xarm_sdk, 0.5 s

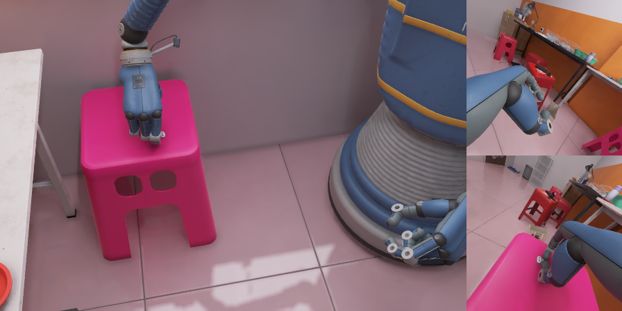R 576 -683 464, 7 5 -100, 75 65 9, 0, tips 30 59 176, 33 90 179, 11 70 109, -19 67 97. L 562 32 542, 31 -82 -48, -95 -32 -6, 19, tips 29 -44 176, 31 -106 178, 11 -71 119, -18 -65 107. Camera 1289 95 1573, -53 -37 -76, -56 83 -1
right.set_servo_cartesian([575.6, -682.7, 464.3, 174.9, 0.3, 130.8])
right.set_gripper_position(0)
right.move_thumb(29.7, 59.0, 176.0)
right.move_index(32.8, 90.1, 178.9)
right.move_middle(11.2, 70.4, 108.9)
right.move_ring(-18.6, 66.5, 97.0)
left.set_servo_cartesian([561.7, 32.1, 541.5, -172.9, -60.9, -77.5])
left.set_gripper_position(103)
left.move_thumb(29.3, -43.7, 176.2)
left.move_index(30.9, -105.9, 178.4)
left.move_middle(11.0, -70.5, 119.4)
left.move_ring(-18.4, -64.7, 106.7)

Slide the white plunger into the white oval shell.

right.set_servo_cartesian([570.7, -677.9, 463.7, 174.9, 0.2, 130.8])
right.move_thumb(29.8, 61.0, 175.1)
right.move_index(33.3, 87.3, 177.5)
right.move_middle(11.2, 70.2, 108.9)
right.move_ring(-18.7, 66.5, 97.2)
left.set_servo_cartesian([561.7, 32.0, 541.5, -172.9, -61.0, -77.6])
left.set_gripper_position(102)
left.move_thumb(29.2, -44.0, 176.1)
left.move_index(30.1, -106.2, 178.5)
left.move_middle(11.0, -70.6, 119.5)
left.move_ring(-18.3, -64.7, 107.3)
